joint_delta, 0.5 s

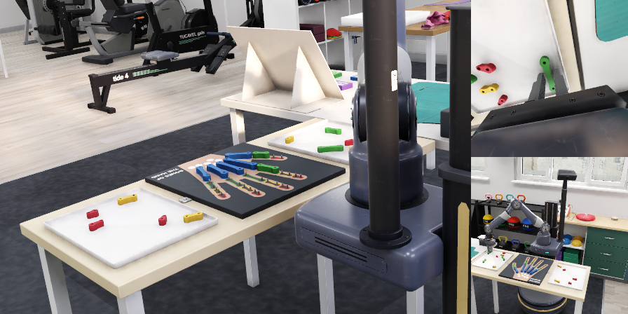R joints 52 53 73 0 54 -52, 383 -417 822, 0 0 -100, 0 -100 0, 20. Torso joints 470. Base. Camera -728 968 1375, 75 -57 -32, -63 -77 -10

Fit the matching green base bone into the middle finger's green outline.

R500506499500496500480 B500500500
